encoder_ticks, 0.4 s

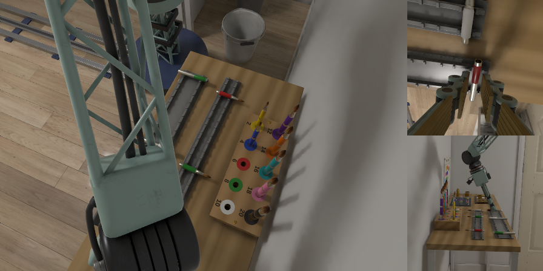R joints -32 69 56 -23 70 133, 909 398 840, 0 -43 -91, 100 -1 0, 22. Torso joints 164. Camera 882 595 1427, -36 -15 -92, -37 93 -1
1688,2836,2685,1792,2847,3561,22,164

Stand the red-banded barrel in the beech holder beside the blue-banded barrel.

1688,2836,2684,1792,2848,3560,0,164
